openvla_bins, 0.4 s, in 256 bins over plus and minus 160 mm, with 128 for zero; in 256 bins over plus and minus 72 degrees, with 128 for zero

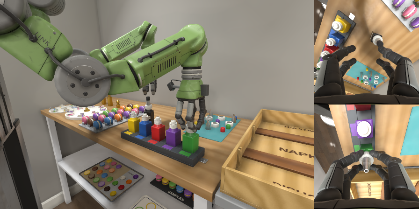R 109 68 515, 4 97 24, 67 -21 71, 11, tips 20 -13 146, 18 14 146, -18 11 145, -18 -10 146. L -33 -65 756, 4 97 25, 8 -25 96, 52, tips 19 34 146, 18 -34 146, -18 -34 146, -18 34 146. Base. Camera 1170, -4 -97 -25

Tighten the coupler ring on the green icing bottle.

128 128 128 128 128 128 5 129 104 135 127 137 134 126 152 138 126 120 134 128 128 128 128 128 128 108 128 128 128 128 128 128 128 128 128 128 128 128 128 128 128
